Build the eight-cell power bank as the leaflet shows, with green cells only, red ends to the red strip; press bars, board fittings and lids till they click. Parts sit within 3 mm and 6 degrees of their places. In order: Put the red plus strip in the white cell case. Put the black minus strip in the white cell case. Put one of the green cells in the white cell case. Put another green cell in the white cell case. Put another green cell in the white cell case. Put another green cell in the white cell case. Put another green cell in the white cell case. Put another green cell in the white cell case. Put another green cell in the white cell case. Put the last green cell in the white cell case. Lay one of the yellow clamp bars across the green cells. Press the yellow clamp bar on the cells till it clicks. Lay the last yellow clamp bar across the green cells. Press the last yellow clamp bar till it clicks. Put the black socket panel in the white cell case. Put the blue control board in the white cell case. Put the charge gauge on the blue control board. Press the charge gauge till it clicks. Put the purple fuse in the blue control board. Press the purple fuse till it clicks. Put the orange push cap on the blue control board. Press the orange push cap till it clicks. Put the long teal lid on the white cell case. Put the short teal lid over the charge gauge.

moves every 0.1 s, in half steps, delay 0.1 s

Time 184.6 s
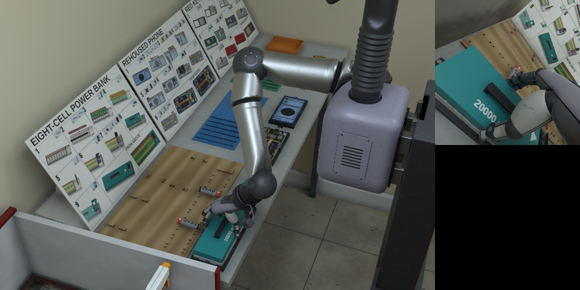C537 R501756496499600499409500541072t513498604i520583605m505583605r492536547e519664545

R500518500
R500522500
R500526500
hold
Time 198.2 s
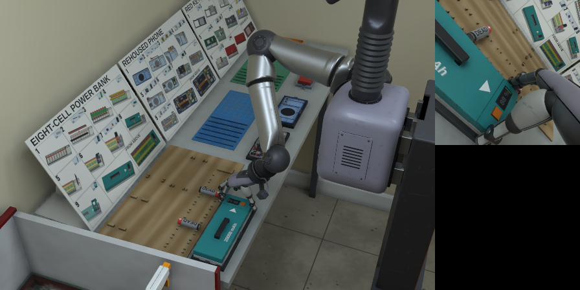C537 R512757522500600500409500541081t513490603i520586605m505586605r492536547e529665569

R502492499t500501500
R502480499i500504498r500500503
R500462500i500502499
R498446501
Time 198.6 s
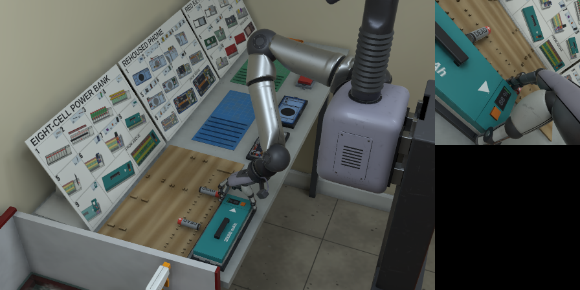C537 R512756522500600500409500541081t513491603i520587605m505589605r492534554e529664569

R493422508r500500501e532436526
R487406520i500503499
R475408539
R464422555
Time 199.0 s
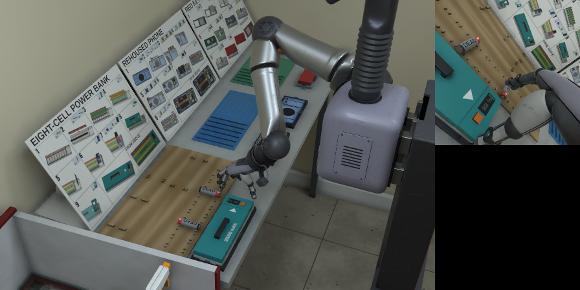C537 R511745523500600500409500542081t513491603i520585606m505589605r492534555e534655572

R462444556
R469464546
R482480529
hold
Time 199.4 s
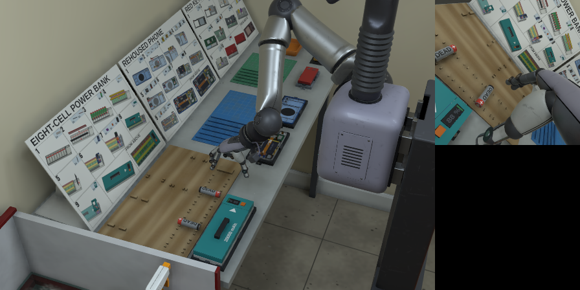C537 R506735532500600500409500541081t513491603i520587605m505589605r492534555e544645579

R496498505
hold
hold
hold
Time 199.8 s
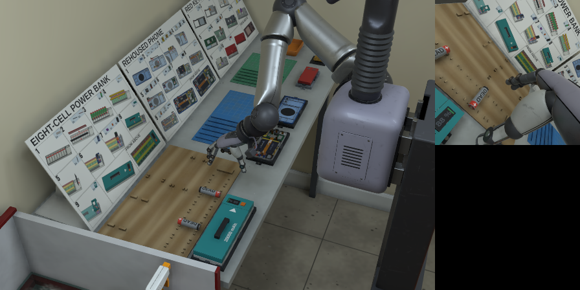C537 R504733534500600500409500541081t513491603i520587605m505589605r492534555e546644580

hold
hold
hold
hold
